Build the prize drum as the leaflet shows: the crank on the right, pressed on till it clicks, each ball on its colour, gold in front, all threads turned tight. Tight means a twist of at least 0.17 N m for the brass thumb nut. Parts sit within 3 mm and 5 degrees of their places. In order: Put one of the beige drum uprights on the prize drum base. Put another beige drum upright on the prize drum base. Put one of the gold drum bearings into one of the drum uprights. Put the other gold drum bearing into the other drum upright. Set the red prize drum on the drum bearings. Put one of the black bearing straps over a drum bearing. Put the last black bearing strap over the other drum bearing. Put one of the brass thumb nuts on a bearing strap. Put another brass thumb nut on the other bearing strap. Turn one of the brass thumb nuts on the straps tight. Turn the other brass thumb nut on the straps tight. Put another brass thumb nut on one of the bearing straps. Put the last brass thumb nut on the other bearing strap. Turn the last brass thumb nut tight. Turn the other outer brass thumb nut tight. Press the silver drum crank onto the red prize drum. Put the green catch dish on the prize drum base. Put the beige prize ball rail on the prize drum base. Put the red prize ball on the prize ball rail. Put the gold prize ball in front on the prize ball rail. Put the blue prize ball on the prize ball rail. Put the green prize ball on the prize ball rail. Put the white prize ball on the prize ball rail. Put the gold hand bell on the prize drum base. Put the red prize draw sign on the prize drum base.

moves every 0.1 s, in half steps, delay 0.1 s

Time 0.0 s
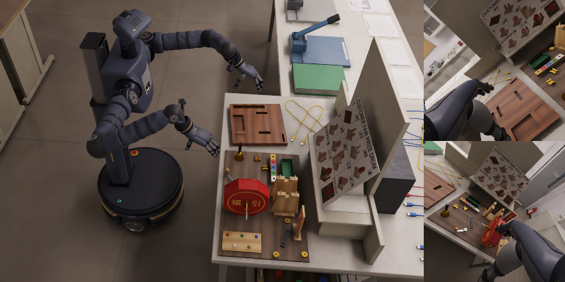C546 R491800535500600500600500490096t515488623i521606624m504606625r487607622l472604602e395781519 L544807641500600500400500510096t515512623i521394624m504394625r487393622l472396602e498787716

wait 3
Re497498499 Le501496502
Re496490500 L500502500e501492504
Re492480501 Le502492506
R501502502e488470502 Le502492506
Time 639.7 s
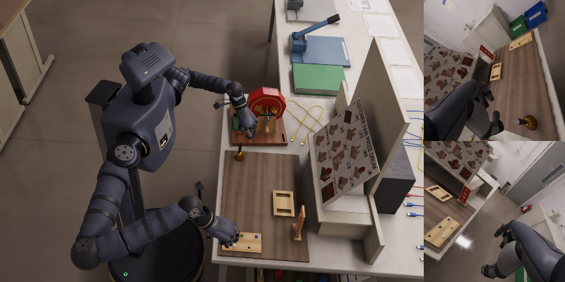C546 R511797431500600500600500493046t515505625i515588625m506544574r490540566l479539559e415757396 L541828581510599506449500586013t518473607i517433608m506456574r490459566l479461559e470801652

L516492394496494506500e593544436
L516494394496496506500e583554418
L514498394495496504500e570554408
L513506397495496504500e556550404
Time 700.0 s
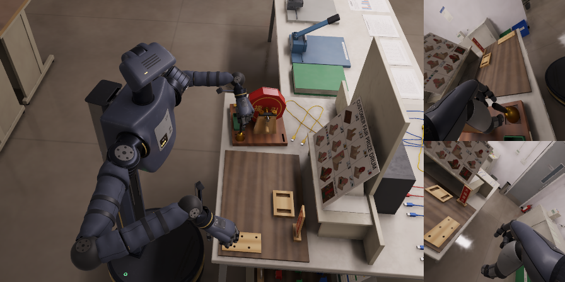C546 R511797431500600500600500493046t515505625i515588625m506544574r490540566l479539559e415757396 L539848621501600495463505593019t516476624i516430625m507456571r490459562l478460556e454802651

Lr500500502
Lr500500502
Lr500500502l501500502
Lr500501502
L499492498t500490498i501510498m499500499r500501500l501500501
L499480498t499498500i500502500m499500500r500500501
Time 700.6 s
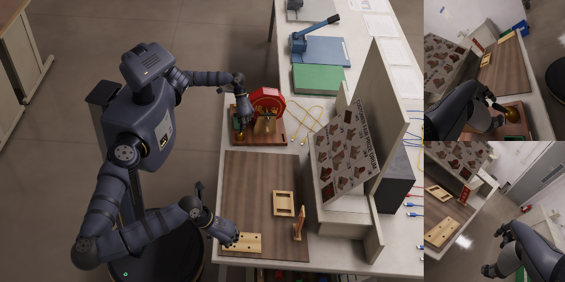C546 R511797431500600500600500493046t515505625i515588625m506544574r490540566l479539559e415757396 L539848621501600495463505593019t515477624i515429625m507457574r490459565l479461559e454802651

L502464495t501486497i502513497m500500499r500500499l500500499
L505452490500498500500t500503501i500497501m500500501r500500501l500501500
L512450470500492500500t500504501
L519456448500488500500l500500501
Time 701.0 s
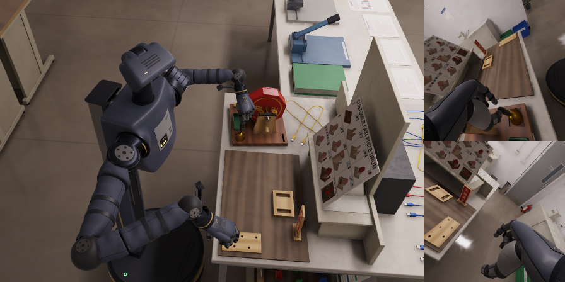C546 R511797431500600500600500493046t515505625i515588625m506544574r490540566l479539559e415757396 L539840619501600495462505592004t516467623i516439624m506457573r490460565l479461559e455801652

L528470426500484500500
L535482410500480500500
L537488405500478500500
L537490403500476500500
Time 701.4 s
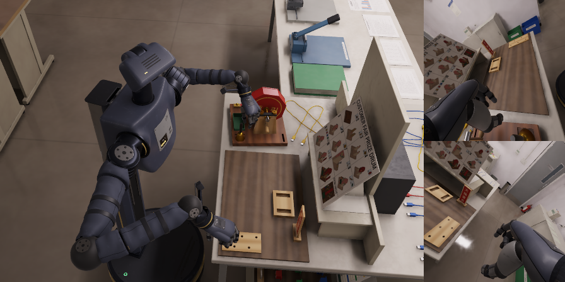C546 R511797431500600500600500493046t515505625i515588625m506544574r490540566l479539559e415757396 L545833604501600496451504587015t515474624i516432625m506457574r490460566l479461560e462800653

L537490403500476500500
L539488403500478500500
L539488403500478500500
L539490403500476500500e579536447
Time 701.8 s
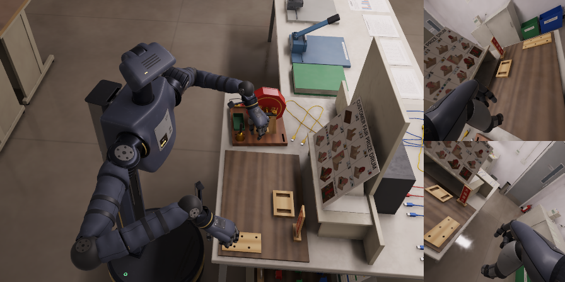C546 R511797431500600500600500493046t515505625i515588625m506544574r490540566l479539559e415757396 L553831583501600497437503578015t515474624i516432625m506457574r490460566l479461560e478800651

L537490403500476500500e575552425
L537490403500478500500
L537490403500478500500
L538488401499478498500
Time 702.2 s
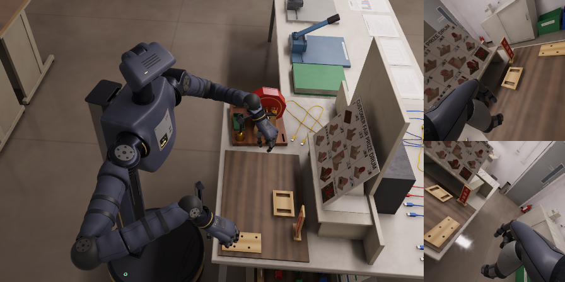C546 R511797431500600500600500493046t515505625i515588625m506544574r490540566l479539559e415757396 L562829562500600498424502565015t515474624i516432625m506457574r490460566l479461560e496809636

L536488401499478498500
L537488403500478500500
L537488403502478499500
L537488403502478499500
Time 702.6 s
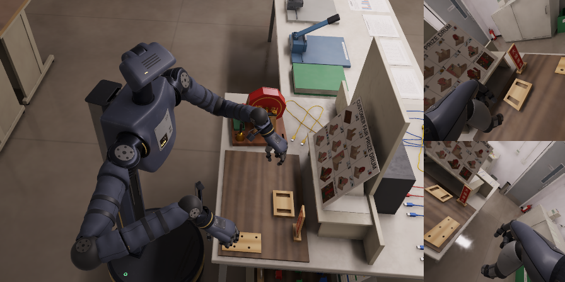C546 R511797431500600500600500493046t515505625i515588625m506544574r490540566l479539559e415757396 L570826540500600498414501551015t515474624i516432625m506457574r490460566l479461560e510815614

L535488406500478500500
L535490406500478500500
L535490406502478499500
L537488403502478499500e535464404
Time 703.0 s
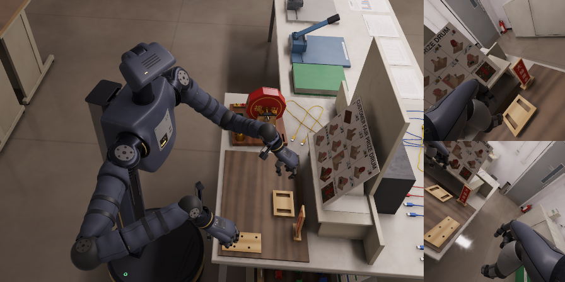C546 R511797431500600500600500493046t515505625i515588625m506544574r490540566l479539559e415757396 L579824519500600499407500536015t515474624i516432625m506457574r490460566l479461560e520814590

L537490403500478500500e536450412
L537490405500478500500e525448407
L536490412500478500500e514450405
L530492421500480500500e506450412
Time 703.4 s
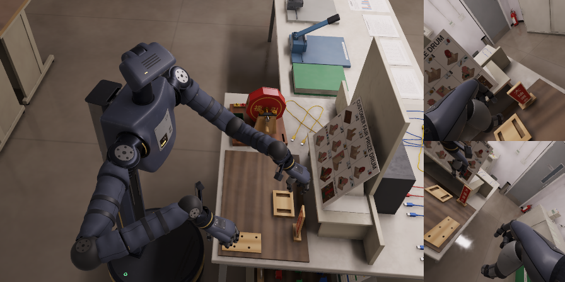C546 R511797431500600500600500493046t515505625i515588625m506544574r490540566l479539559e415757396 L587822498499600500402499519015t515474624i516432625m506457574r490460566l479461560e527804568

L523494440499486498500e507454440
L515496460499492498500e509462467
L509500484e506480487
L504500499498498501500e502494499
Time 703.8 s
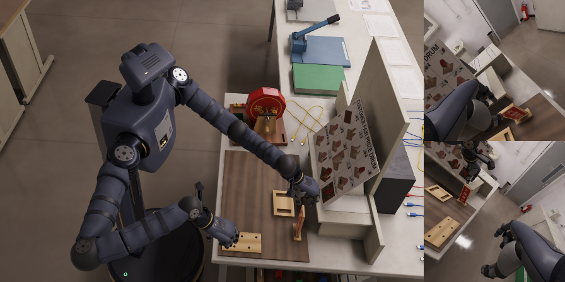C546 R511797431500600500600500493046t515505625i515588625m506544574r490540566l479539559e415757396 L592820484500600501400500508015t515474624i516432625m506457574r490460566l479461560e529793554

hold
hold
hold
L500510500
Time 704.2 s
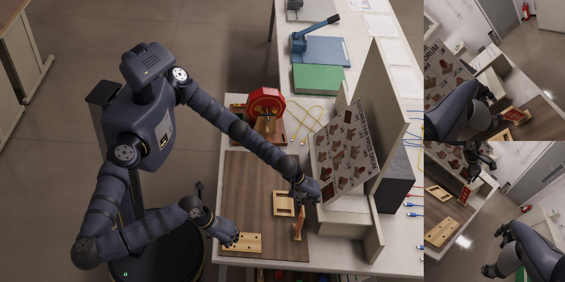C546 R511797431500600500600500493046t515505625i515588625m506544574r490540566l479539559e415757396 L593820483499600500400499507015t515474624i516432625m506457574r490460566l479461560e529792553

L501522502e503502509
L499536503e504504516
L501544504499498498500e498512511
L501546502e494516507
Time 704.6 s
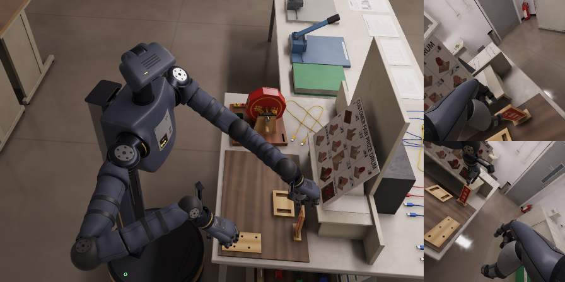C546 R511797431500600500600500493046t515505625i515588625m506544574r490540566l479539559e415757396 L593825484500600500400500508015t515474624i516432625m506457574r490460566l479461560e530793555

L501538502
L501524502
L498514501
L498506501
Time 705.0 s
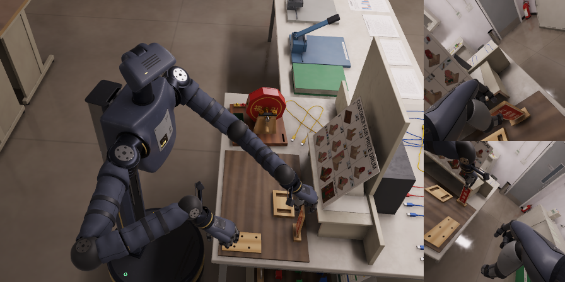C546 R511797431500600500600500493046t515505625i515588625m506544574r490540566l479539559e415757396 L593833484500600500400500507015t515474624i516432625m506457574r490460566l479461560e528796556

hold
hold
Lt500494500i500504500
hold
Li500505500
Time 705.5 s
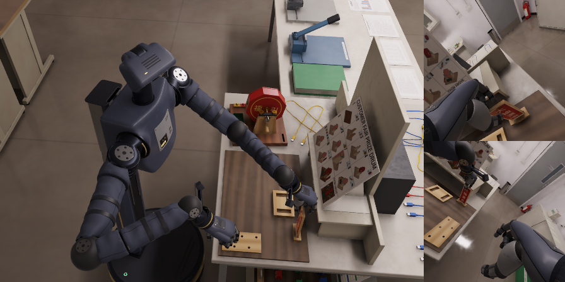C546 R511797431500600500600500493046t515505625i515588625m506544574r490540566l479539559e415757396 L593834484500600500400500507014t515474624i516433625m506457574r490460566l479461560e528796556

Lt500496500i500505500
Lt500496500i500505500
Lt500496500i500505500
Lt500496500i501505500
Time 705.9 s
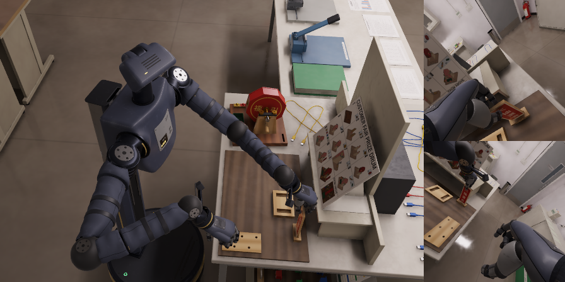C546 R511797431500600500600500493046t515505625i515588625m506544574r490540566l479539559e415757396 L593834484500600500400500507004t515467624i516439626m506457574r490460566l479461560e528796556

Lt500496500i501505500
Lt500496500i501505500
Lt500495498i500505498
Lt501484494i502516493m500500497r500500497l500500498
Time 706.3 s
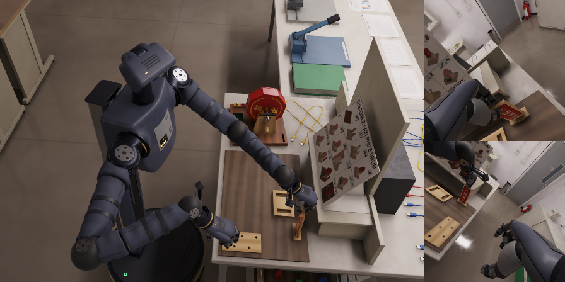C546 R511797431500600500600500493046t515505625i515588625m506544574r490540566l479539559e415757396 L593833484500600500400500507000t515464625i516443626m506457574r490460566l479461560e528796556

Lt503474488i505526487
Lt504471486i506529485m500500497r500500497l501500497
L500500500t504471486m500500497r500500497
Lm500500497r500500497l501499497
Lm500500497r500500497
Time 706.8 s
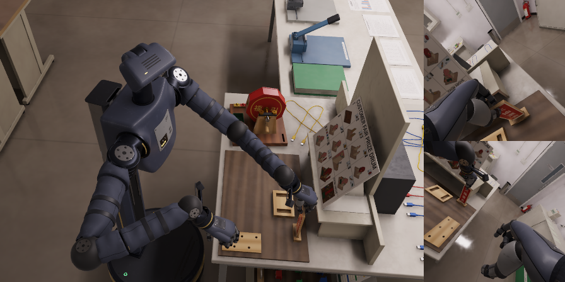C546 R511797431500600500600500493046t515505625i515588625m506544574r490540566l479539559e415757396 L593834484500600500400500507000t515462624i516445625m506457571r490460563l479461557e528796556

Lm500500497r500500497l500500498
L500496500m500500497r500500497l500500498
L500490500
L500478500m500500497r500499498l500499498
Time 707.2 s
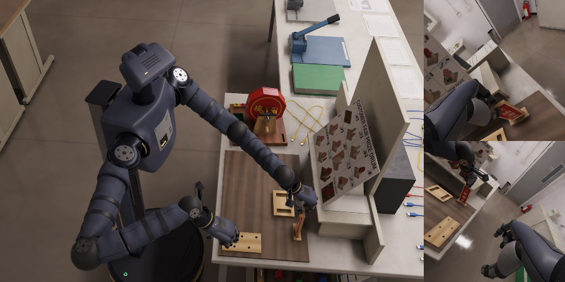C546 R511797431500600500600500493046t515505625i515588625m506544574r490540566l479539559e415757396 L593834484500600500400500507000t515462624i516445625m506456567r490460559l479460554e528796556

L498464501
L500456511
L505452524501500502500m500499498r499499499l500499499
L508458546501498504500
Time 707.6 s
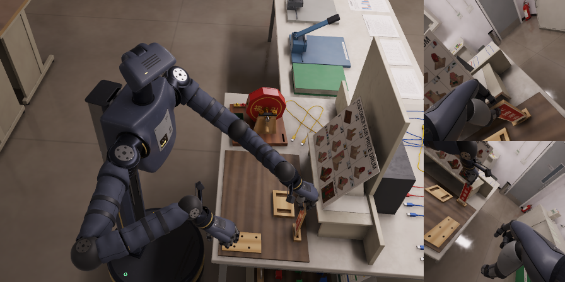C546 R511797431500600500600500493046t515505625i515588625m506544574r490540566l479539559e415757396 L593827484500600500400500507000t515461624i516445625m506456564r490459557l479459552e530794556

L511472571502498506500
L514490591505498507500r500498499
L516498601505498509500
L517502603505498509500e509506576
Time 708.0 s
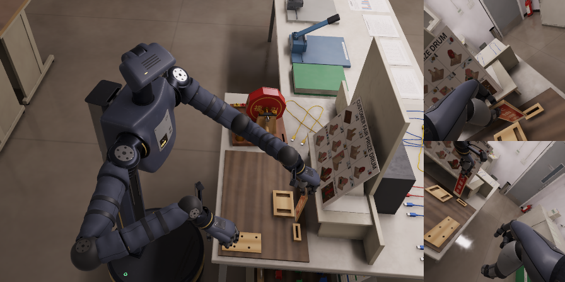C546 R511797431500600500600500493046t515505625i515588625m506544574r490540566l479539559e415757396 L595820499497600502400497505000t515461624i516445625m506455563r490458557l478458551e533795566

L515502603505498509500
L515502603505498509500
L517504603506498511500
L517504603506498511500
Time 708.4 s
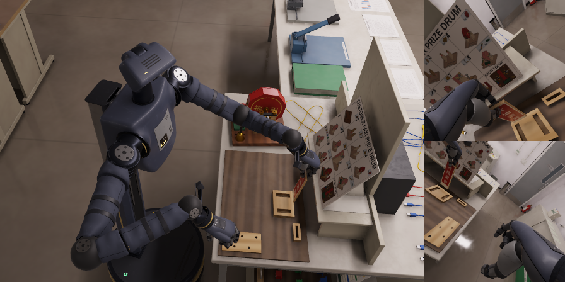C546 R511797431500600500600500493046t515505625i515588625m506544574r490540566l479539559e415757396 L598821522491599506401490504000t515461624i516445625m506455563r490457556l478458551e534797583

L517506603504498511500
L517508603504498511500
L517506603506498511500
L515504603507496512500
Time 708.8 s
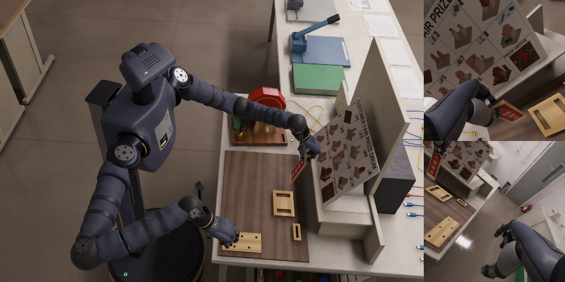C546 R511797431500600500600500493046t515505625i515588625m506544574r490540566l479539559e415757396 L601822545482598509402482502000t515461624i516445625m506455563r490457556l478458551e533796596

L515506603507496512500e497482555
L517506603506498511500
L517506603505498509500
L514510601503498509500
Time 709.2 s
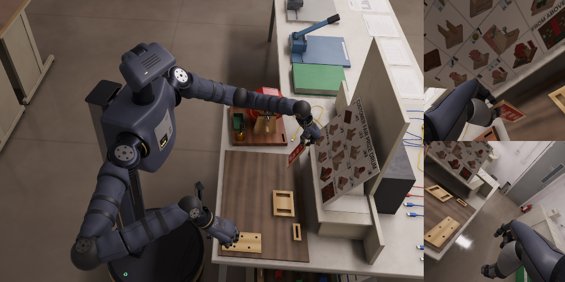C546 R511797431500600500600500493046t515505625i515588625m506544574r490540566l479539559e415757396 L604823568474596513404474499000t515461624i516445625m506455563r490457556l478458551e532793608

L512512602503498508500
L512514602505498507500
L512516602504498505500
L513516598502498506500
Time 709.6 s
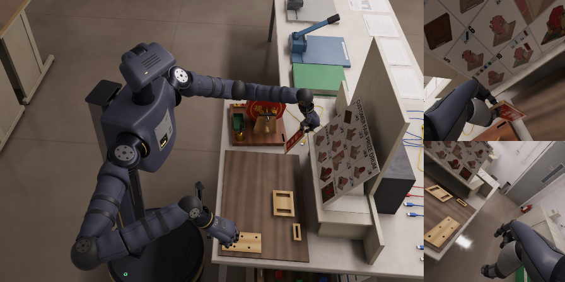C546 R511797431500600500600500493046t515505625i515588625m506544574r490540566l479539559e415757396 L607826591467593515406467496000t515461624i516445625m506455563r490457556l478458551e529790617

L511516594502498506500
L510512578
L505508554503500501500
L502504529
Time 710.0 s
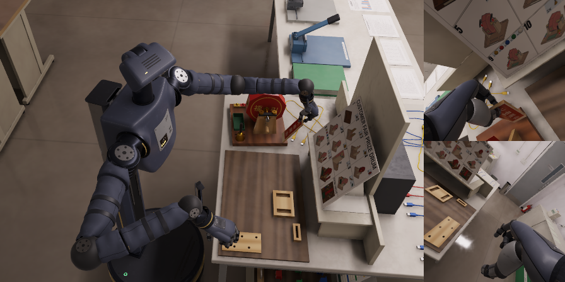C546 R511797431500600500600500493046t515505625i515588625m506544574r490540566l479539559e415757396 L609829611464592516407464495000t515461624i516445625m506455563r490457556l478458551e528788623

L502500512
hold
hold
hold
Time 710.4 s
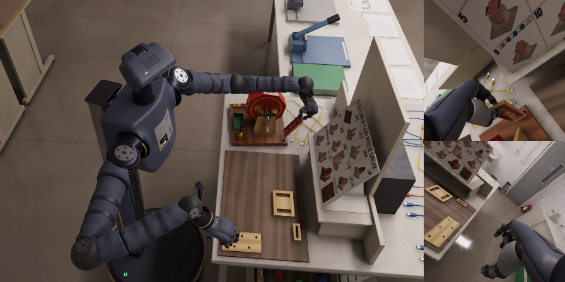C546 R511797431500600500600500493046t515505625i515588625m506544574r490540566l479539559e415757396 L610830615463592517407464494000t515461624i516445625m506455563r490457556l478458551e528787623

hold
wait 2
L497504499503496497500
L496510500504492494500
L496508500502496495500
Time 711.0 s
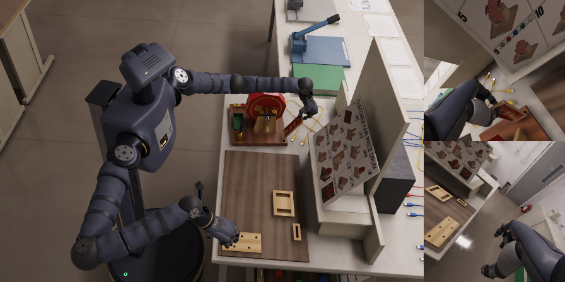C546 R511797431500600500600500493046t515505625i515588625m506544574r490540566l479539559e415757396 L609831615465592517406466492000t515461624i516445625m506455563r490457556l478458551e527788624

L498506501
L503504501
L504502500
L504500499
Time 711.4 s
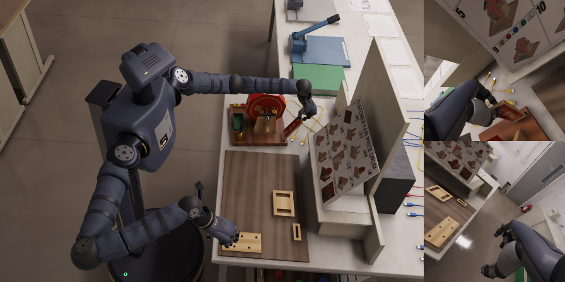C546 R511797431500600500600500493046t515505625i515588625m506544574r490540566l479539559e415757396 L609832615466592517406467491000t515461624i516445625m506455563r490457556l478458551e526789625

L504502499
hold
L503500501
L500500500501500497500
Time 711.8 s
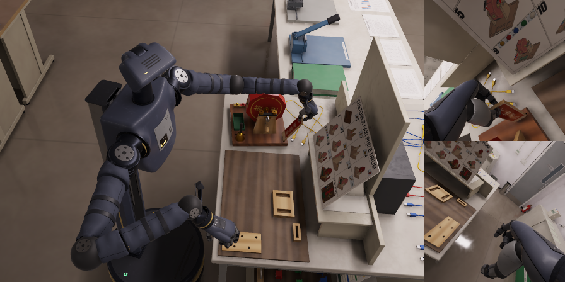C546 R511797431500600500600500493046t515505625i515588625m506544574r490540566l479539559e415757396 L610833615466592517406467491000t515461624i516445625m506455563r490457556l478458551e527789624

L493498498500500494500
L480496499499500485500
L470492498501500478500
L461492498501502474500e441506565
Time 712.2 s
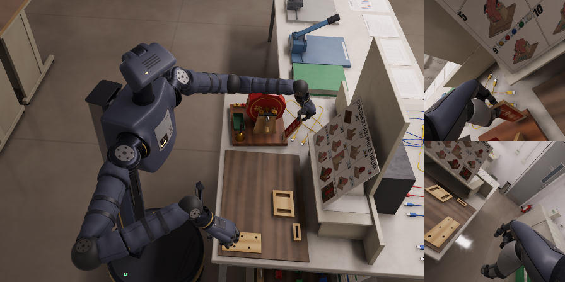C546 R511797431499600500600501493046t515505625i515588625m506544574r490540566l479539559e415757396 L608832615474595518404475491000t515461624i516445625m506455563r490457556l478458551e523790628

L454492496500502472500
L451494495500502472500
L454498496498502473500
L465500498497502480500
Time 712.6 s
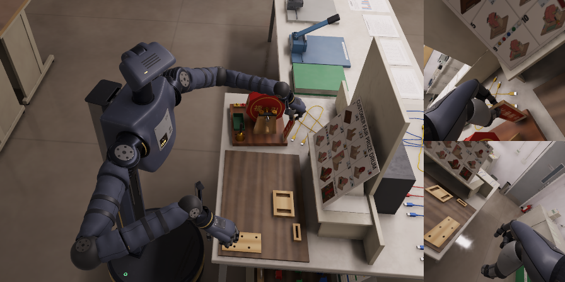C546 R511797431499600500600501493046t515505625i515588625m506544574r490540566l479539559e415757396 L599831614495598519400496492000t515461624i516445625m506455563r490457556l478458551e509791642

L478500504496502489500
L490502512492502495500
L497504520487500499500
L498504522485500501500
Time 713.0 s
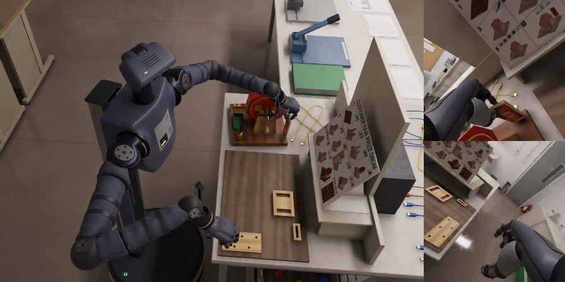C546 R511797431500600500600501493046t515505625i515588625m506544574r490540566l479539559e415757396 L595831615504599514400505494000t515461624i516445625m506455563r490457556l478458551e500787650

L498504524485500501500
L498504522487500500500
L499502520489500500500
L500502511
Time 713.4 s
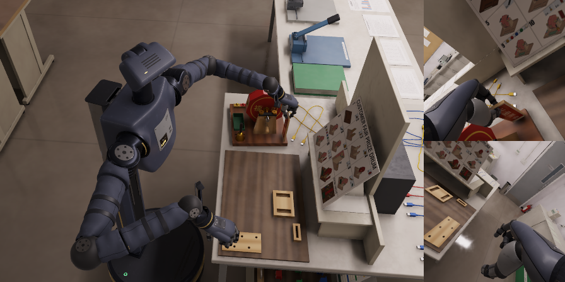C546 R511797431500600500600500493046t515505625i515588625m506544574r490540566l479539559e415757396 L594832620504600504400504493000t515461624i516445625m506455563r490457556l478458551e497784653

Lt505473487i506529484
hold
hold
L499502503498500501500
L498504507
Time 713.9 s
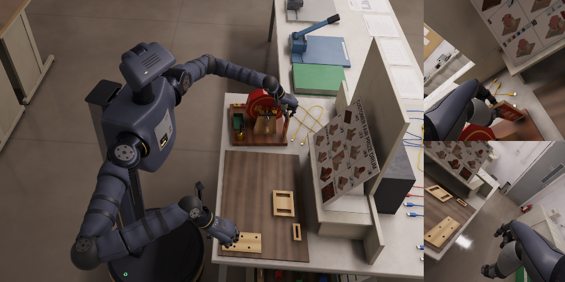C546 R511797431500600500600500493046t515505625i515588625m506544574r490540566l479539559e415757396 L594832620504600502400504493000t515461624i516445625m506455563r490457556l478458551e496783654

L498506505
L498506501
L500506500
L500504500
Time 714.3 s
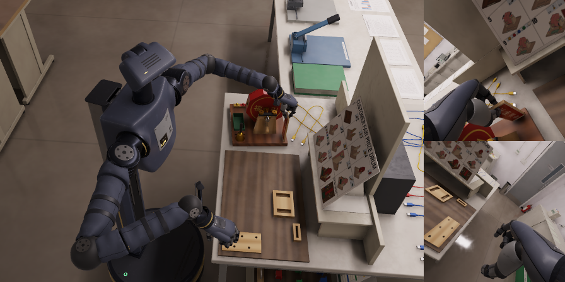C546 R511797431500600500600500493046t515505625i515588625m506544574r490540566l479539559e415757396 L594834621503600501400504493000t515461624i516445625m506455563r490457556l478458551e495783654

L500502500
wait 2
Lt502486495i503516494
Lt501500500i500501500
Lt500501500i499499500
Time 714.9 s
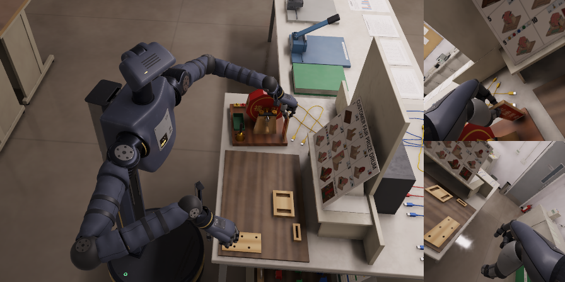C546 R511797431500600500600500493046t515505625i515588625m506544574r490540566l479539559e415757396 L594834621504600501400504493000t515462624i517445625m506455563r490457556l478458551e495783654

Lt500503500i499498500
Lt500503499i499497499
Lt500502500
hold
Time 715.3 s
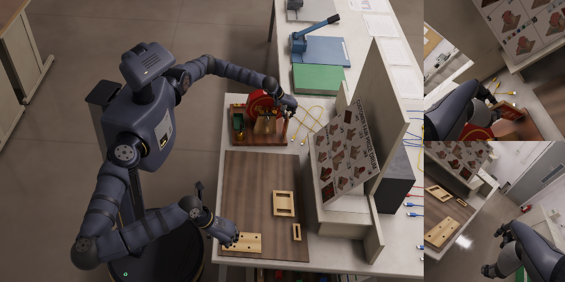C546 R511797431500600500600500493046t515505625i515588625m506544574r490540566l479539559e415757396 L594834621503600501400503493001t515465624i516442625m506455563r490457556l478458551e495783654

Lt500501500i500498500m500500502r500500503l500500502
Lt500501500m500501507r500501504l500500503
L500500500m500501505r500504505l500501503
Lm500503505r500502505l501502506
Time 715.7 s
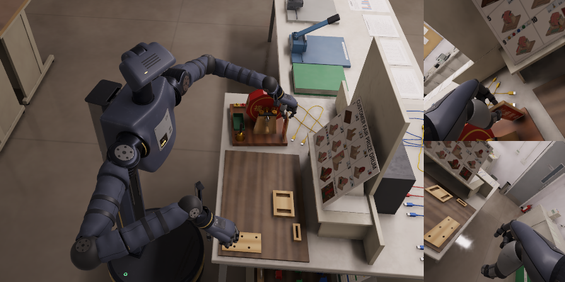C546 R511797431500600500600500493046t515505625i515588625m506544574r490540566l479539559e415757396 L594834621503600501400503493004t515466624i516440625m506456565r490457558l478458553e495783654

Lm500502504r500500504l501503504
Lr500499503l501501503
Lr500500502l500500502
Lm500499502r500500502
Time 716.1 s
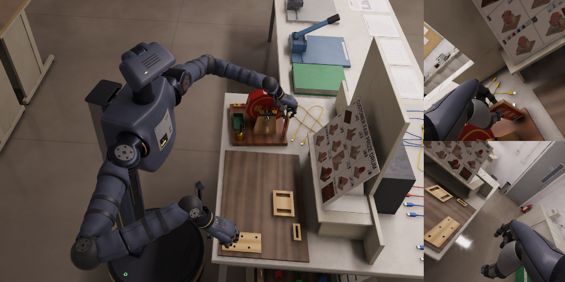C546 R511797431500600500600500493046t515505625i515588625m506544574r490540566l479539559e415757396 L594834621503600501400503493003t515467624i516439625m506458571r490459564l479461558e495783654

Ll500500501
Lr500500501
L500494500m500499501
L500486500m500499501
